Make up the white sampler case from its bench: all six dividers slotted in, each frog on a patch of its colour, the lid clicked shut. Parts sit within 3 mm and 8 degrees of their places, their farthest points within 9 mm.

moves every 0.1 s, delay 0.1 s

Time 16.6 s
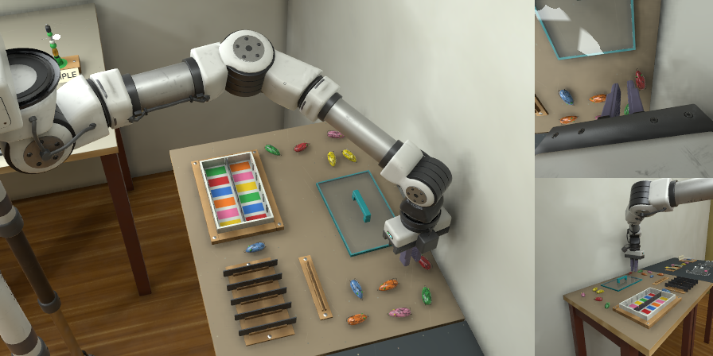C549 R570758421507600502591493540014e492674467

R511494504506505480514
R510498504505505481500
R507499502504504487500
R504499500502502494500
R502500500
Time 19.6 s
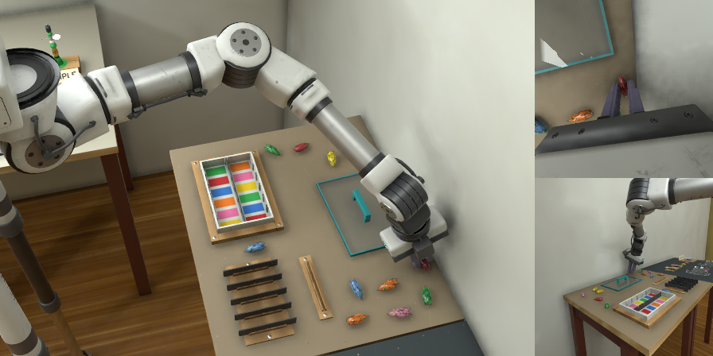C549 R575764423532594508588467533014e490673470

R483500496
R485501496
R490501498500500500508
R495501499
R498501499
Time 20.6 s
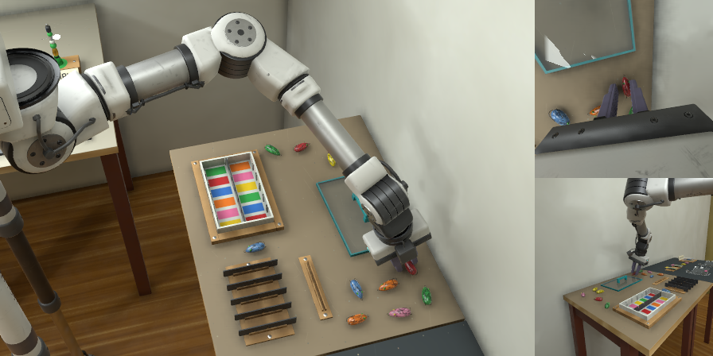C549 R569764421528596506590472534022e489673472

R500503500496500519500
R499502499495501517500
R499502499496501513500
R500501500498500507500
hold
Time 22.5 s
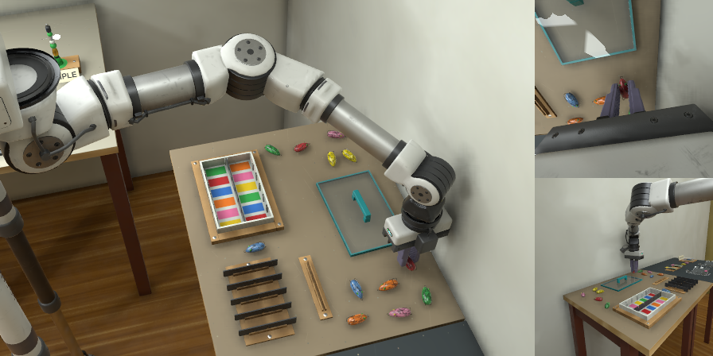C549 R568758422500600499594500534016e492673467

R471486512501519500500
R455497520500530500500
R444500524500538501500
R437501527500542501500
R435501527500543501500
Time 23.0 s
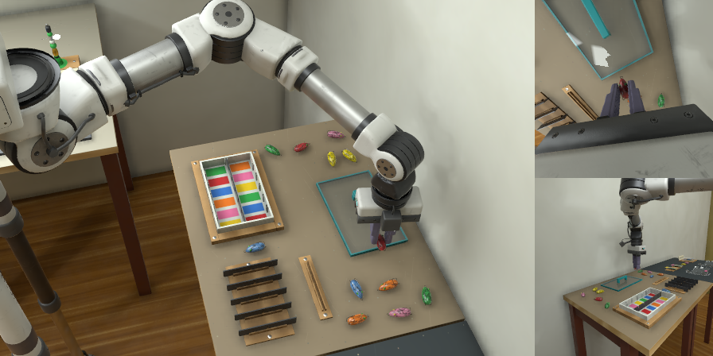C549 R549752430501600500599499489016e478666486

R435502528500543501500
R435502528500543501500
R435502528500543501500
R435504527500543501500
R440508525500540501500
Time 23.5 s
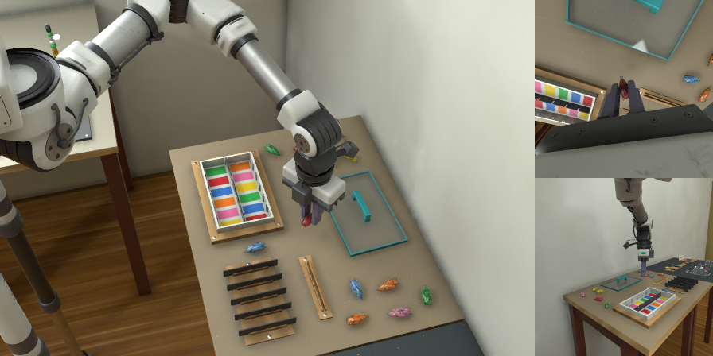C549 R516752443501600499565499424016e452661505

R448512522500535501500
R464511515500524501500
R480508508501513501500
R493504503501505501500
R498502501500502500500
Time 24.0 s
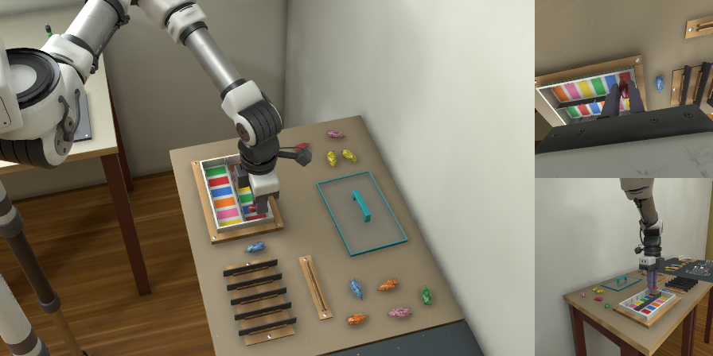C549 R497757451500600499526499403016e439660510

hold
hold
hold
R500506500
R500512500500499501500
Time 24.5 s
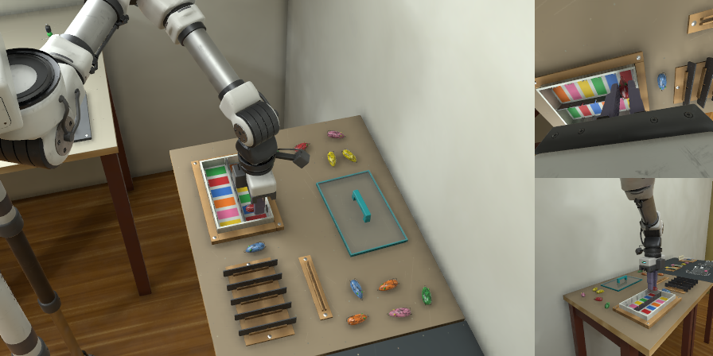C549 R497758451501600499525499403016e439660510

R500516500
R500515500
R500511501
R500506501500500500504
R500503500
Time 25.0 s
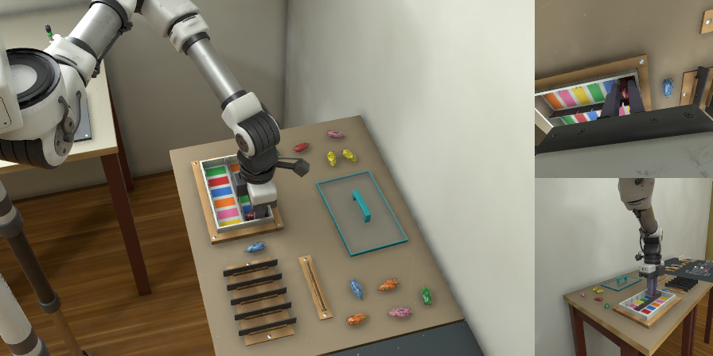C549 R497764451500600499526499403016e441664510

hold
hold
hold
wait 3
R500493500
R500485501
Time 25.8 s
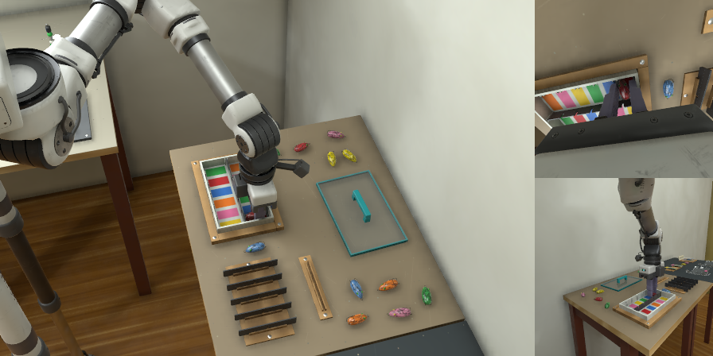C549 R497764451500600499526499403020e441664510

R500475502
R502469504500497500500
R511476510500488500500
R521487518500477500510
R533497527501465500500
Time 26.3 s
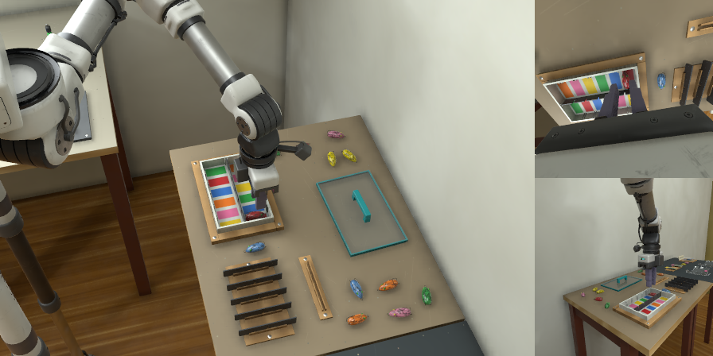C549 R500752454500600499536499407020e438657510

R541499533501457500500
R545500536500452499500
R546499536500451499500
R547499537500450499500
R547499537501451500500
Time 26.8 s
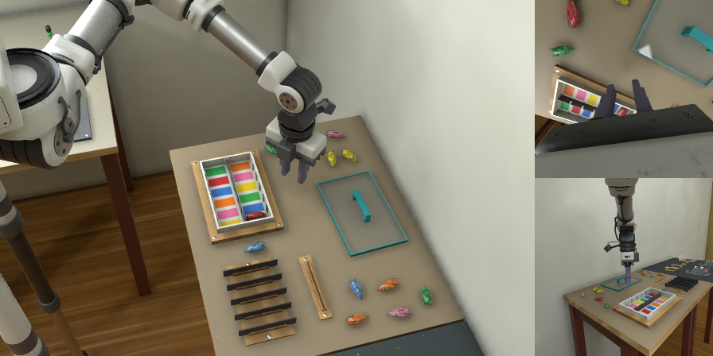C549 R520752471500600499591500459030e445660508

R547501537501451499500
R546504536500451499500
R542508534500454499500
R537512530500460499500
R526512520501473499500
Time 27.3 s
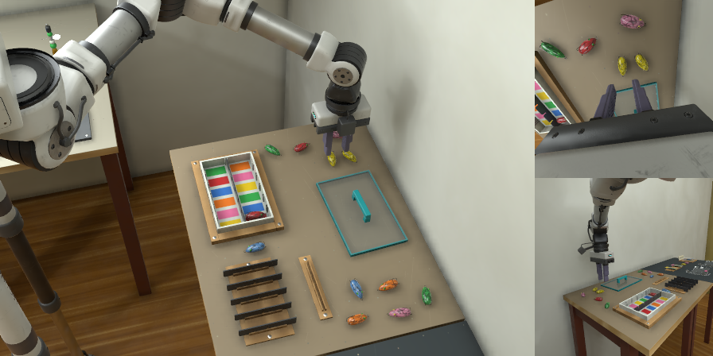C549 R542754489500600499592501540030e459667502

R514508511501485499500
R505504504
hold
R500501500500500500500
R500500500
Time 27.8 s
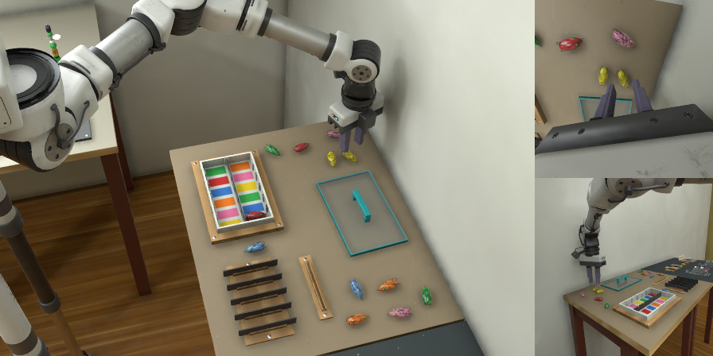C549 R548757494500600500582500557030e462669500

hold
R500503499500497500500
R500510498500491500500
R500516498500489500500
R500517498500491500500
R500514499
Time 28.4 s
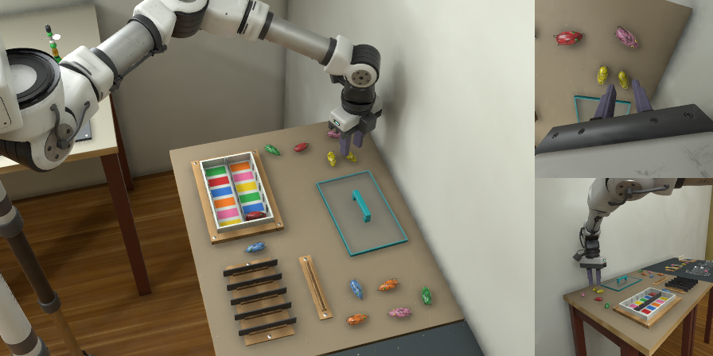C549 R548762493500600500575500566030e463672500

R501510500
R500507501
hold
hold
hold
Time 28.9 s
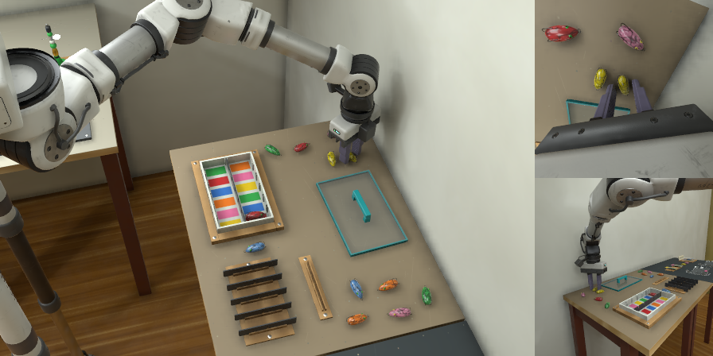C549 R548765493500600500574500568030e463674500

R500500500500500500484
hold
hold
hold
hold
hold
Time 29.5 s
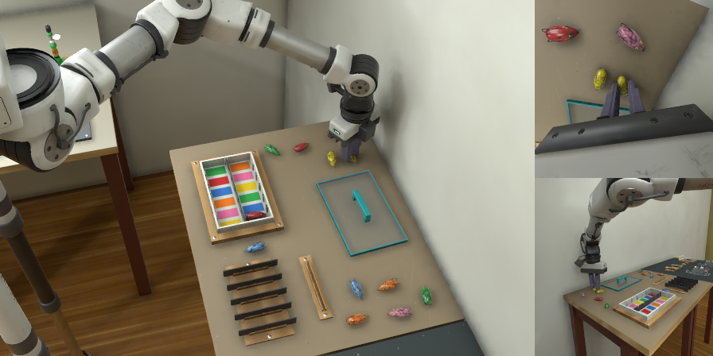C549 R548765493500600500574500568016e463674500

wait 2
R500493500
R500484499
R499472499500499500500
R496466497500498500500
R486472490500493500500
R472486482500487500500
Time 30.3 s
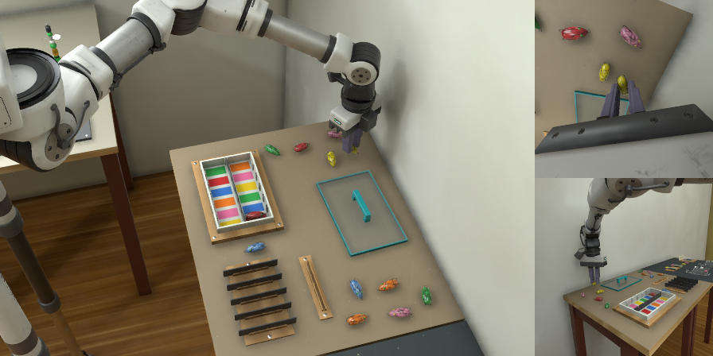C549 R547754492501600500572500569016e460666501

R458497472500480500500
R448500465499476501500
R443501460499473501500
R441501460499472500500
R441501460500472500500
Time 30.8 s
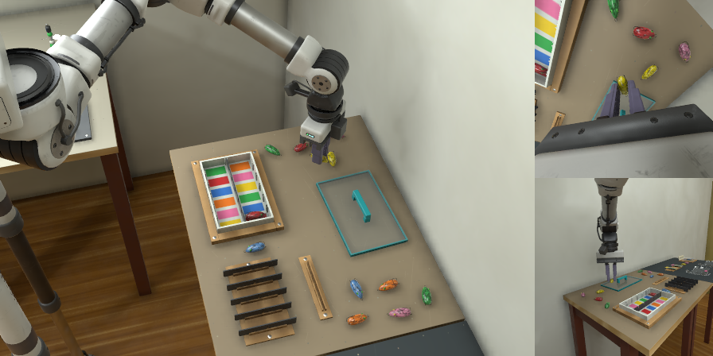C549 R524752476501600500541500591016e445654507

R441501460500472501500
R441502460499472501500e477497507
R442504460499472501500e476508511
R447508463499474500500e484510508
R454511467500477500500
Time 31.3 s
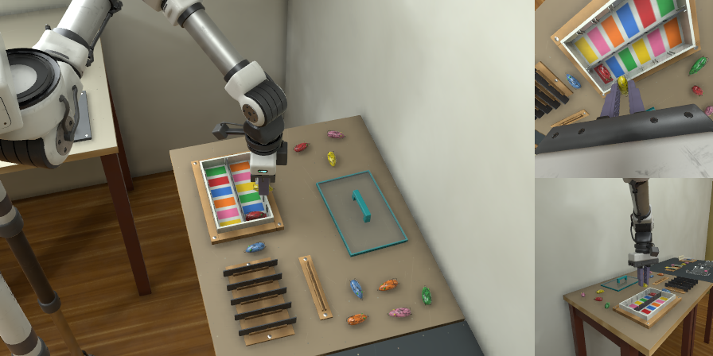C549 R495753456500600499494501600016e434651510

R468511477500484500500
R481508487499491501500
hold
R498501499500499500500
hold
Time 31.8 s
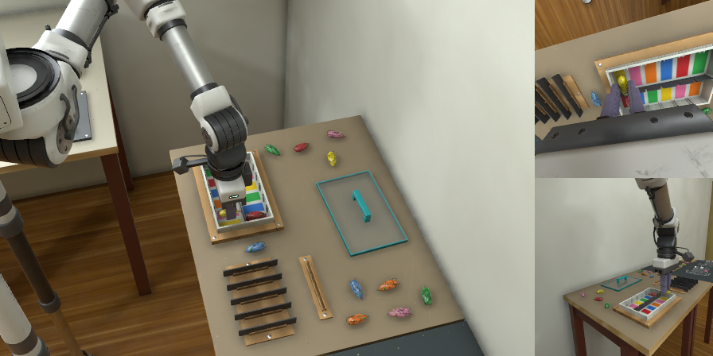C549 R483757447500600499475501597016e434653510

hold
hold
R500507500
R500513500
R500516500
